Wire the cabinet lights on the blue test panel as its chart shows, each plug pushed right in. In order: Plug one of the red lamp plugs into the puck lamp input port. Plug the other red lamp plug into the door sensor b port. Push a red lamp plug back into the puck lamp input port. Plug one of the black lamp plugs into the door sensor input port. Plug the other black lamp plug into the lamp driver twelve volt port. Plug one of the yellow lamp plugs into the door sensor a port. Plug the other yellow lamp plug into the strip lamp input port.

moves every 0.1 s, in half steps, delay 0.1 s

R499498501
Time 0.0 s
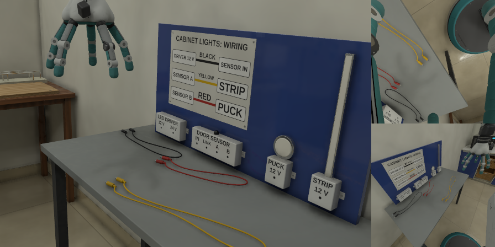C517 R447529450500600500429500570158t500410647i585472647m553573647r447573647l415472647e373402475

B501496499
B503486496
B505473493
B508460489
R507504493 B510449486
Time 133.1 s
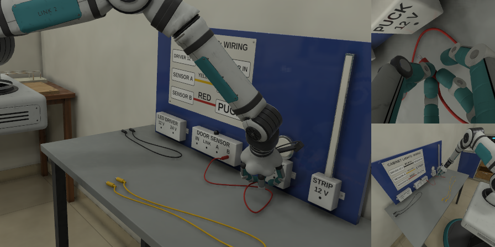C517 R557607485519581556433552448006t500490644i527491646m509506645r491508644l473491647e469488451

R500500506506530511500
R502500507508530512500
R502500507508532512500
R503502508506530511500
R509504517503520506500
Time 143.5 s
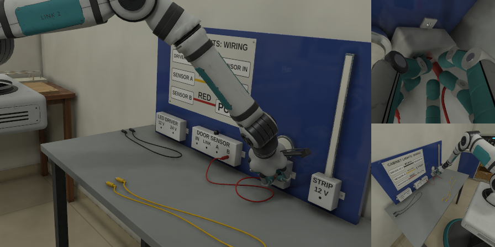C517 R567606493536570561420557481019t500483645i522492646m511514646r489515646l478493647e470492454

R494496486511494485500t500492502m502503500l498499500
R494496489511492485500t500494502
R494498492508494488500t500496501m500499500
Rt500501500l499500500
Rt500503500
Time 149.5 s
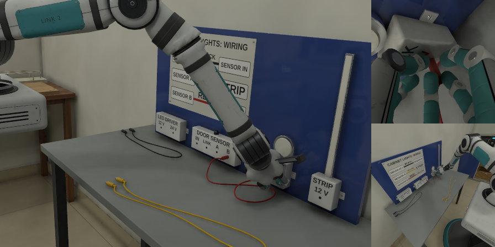C517 R565609494540561569429568482014t500479647i525492646m509517652r496499642l474492647e471495451

R488490489t500494500i506498500m503503498r492509502l494498500
R489484485m504503496r493513502
R488476478t500498500i503499500m504503496r494515503l498499500
R483468471i500499500m504503498r497512502
R471460476i498500500l502501500
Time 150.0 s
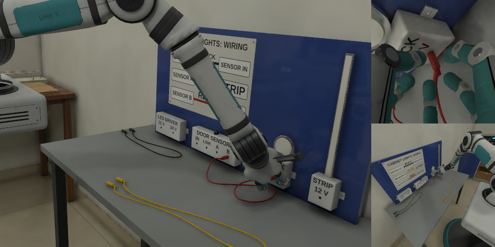C517 R563606490540560569429568482030t500473647i531490646m513519648r486513645l469490647e470492449

R453456490499498501500i497501500r500504501l503501500
R437460516497492506500i497501500l503501500
R430470544496486507500i497501500m500500499l503501500
R428484564495480506500i497501500l503501500
R431492576495478506500i497501500l503501500
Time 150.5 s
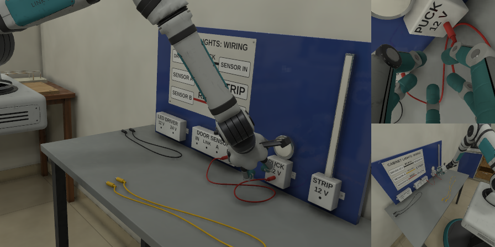C517 R550597491535563570428565478036t500474647i528491646m515521647r485521647l472491647e464478450

R433496580495476506500
R435498581494474503500
R435500581494472500500
R436500582494472500500
R436500582494472500500
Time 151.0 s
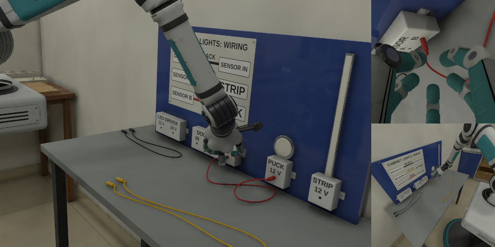C517 R531596512517567572433561458036t500474647i525492646m515521646r485521647l475492647e460472461

R436500582494472500500
R435500581493470499500
R435500581494470497500
R436500582496468496500
R437500581494468495500
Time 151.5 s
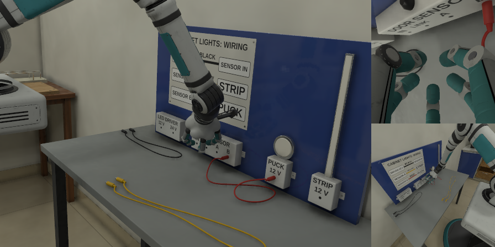C517 R514597535498572569448559438036t500474647i525492646m515521646r485521647l475492647e456470474

R436500580494468495500
R435498581495468493500
R436498582495468493500
R437500581497468492500
R436500580497468492500
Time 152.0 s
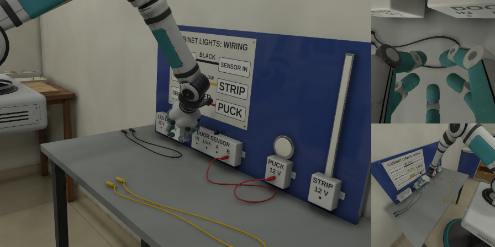C517 R496597557483576562473557423036t500474647i525492646m515521646r485521647l475492647e451470487

R436500580498468490500
R435498581499468489500
R436498582501468490500
R437500581501468490500
R436502580501470490500
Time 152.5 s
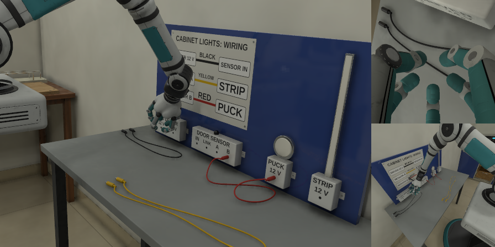C517 R478598580472580554502557418036t500474647i525492646m515521646r485521647l475492647e443473501

R436498580502470489500
R436498580504472487500
R436500580504472487500
R436500580504472487500
R437504578505474488500
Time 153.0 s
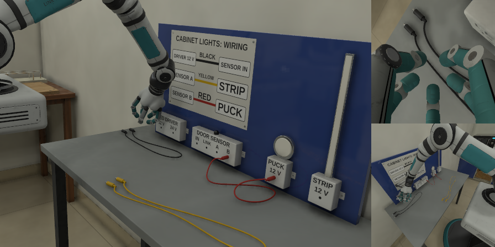C517 R461599602467582546531556423036t500474647i525492646m515521646r485521647l475492647e435478514

R440508575507478490500
R447516565505480491500
R456526555504484493500
R468534538504490496500
R480538522503496497500
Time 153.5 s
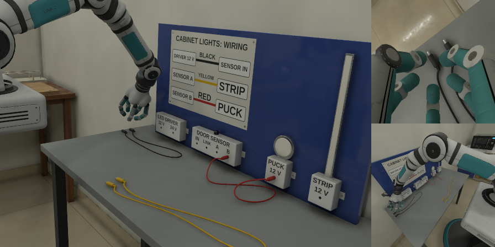C517 R446603621466584542552554434036t500474647i525492646m515521646r485521647l475492647e427488524

R490528508
hold
hold
hold
R500498497
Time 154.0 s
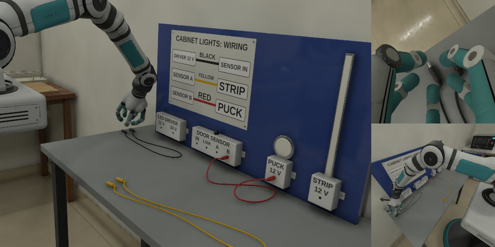C517 R443609624466584542554554435036t500474647i525492646m515521646r485521647l475492647e426493527

hold
R503498497
hold
R501498496
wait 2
R494496492501498501500
R488496489
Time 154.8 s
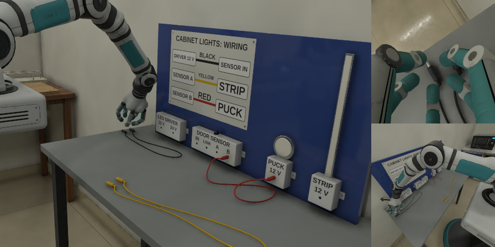C517 R443610624466584542554554435036t500474647i525492646m515521646r485521647l475492647e426494527

R492496490499498501500
hold
R500498497500500500500
hold
hold
